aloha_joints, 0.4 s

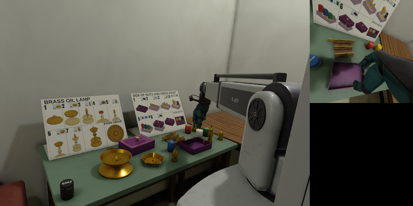R joints 31 86 199 2 -65 -7, 681 -357 137, -26 12 -96, 87 -40 -28, 46, tips 15 17 122, 24 78 123, 6 78 123, -9 32 78, -18 32 70. Torso joints 694. Base. Camera -84 381 493, 84 -49 -22, -49 -87 6
[0.542, 1.493, 0.199, 0.042, -1.135, -0.123, 0.49, 0.015, 0.017, 0.122, 0.024, 0.078, 0.123, 0.006, 0.078, 0.123, -0.009, 0.032, 0.078, -0.018, 0.032, 0.070, 0.694, 0.000, 0.000, 0.000]

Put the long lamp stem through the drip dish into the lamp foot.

[0.649, 1.491, 0.229, 0.261, -1.067, -0.575, 0.49, 0.015, 0.018, 0.122, 0.024, 0.078, 0.123, 0.006, 0.078, 0.123, -0.009, 0.032, 0.078, -0.018, 0.032, 0.071, 0.694, 0.000, 0.000, 0.000]
